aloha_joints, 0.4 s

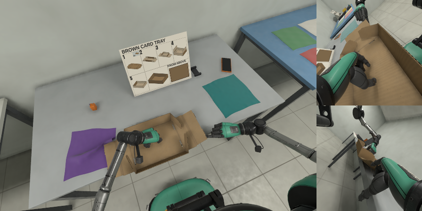R joints -11 58 -16 95 139 -53 -119, 360 -230 820, 30 51 -80, 12 82 57, 72, tips 15 -13 123, 15 106 124, 6 44 75, -10 40 66, -21 39 60. L joints 33 34 -45 92 73 -68 -55, 436 83 817, 0 0 -100, -6 100 0, 27, tips 16 -18 124, 15 -75 125, 6 -44 73, -10 -40 64, -21 -39 58. Torso joints 313. Base. Camera 201 111 1601, 49 -15 -86, -34 -94 -4
[0.572, 0.598, -0.778, 1.601, 1.282, -1.194, -0.963, 0.28, 0.016, -0.018, 0.124, 0.015, -0.075, 0.125, 0.006, -0.044, 0.073, -0.010, -0.040, 0.064, -0.021, -0.039, 0.058, -0.190, 1.016, -0.274, 1.661, 2.417, -0.928, -2.074, 0.75, 0.015, -0.013, 0.123, 0.015, 0.106, 0.124, 0.006, 0.044, 0.075, -0.010, 0.040, 0.066, -0.021, 0.039, 0.060, 0.313, 0.000, 0.000, 0.000]

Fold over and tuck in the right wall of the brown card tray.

[0.558, 0.592, -0.781, 1.572, 1.289, -1.178, -0.994, 0.29, 0.015, -0.017, 0.125, 0.015, -0.076, 0.125, 0.006, -0.044, 0.073, -0.010, -0.040, 0.064, -0.021, -0.040, 0.057, -0.101, 1.038, -0.326, 1.685, 2.389, -0.950, -1.945, 0.76, 0.015, -0.013, 0.123, 0.014, 0.109, 0.122, 0.006, 0.044, 0.075, -0.010, 0.040, 0.066, -0.021, 0.039, 0.059, 0.312, 0.000, 0.000, 0.000]
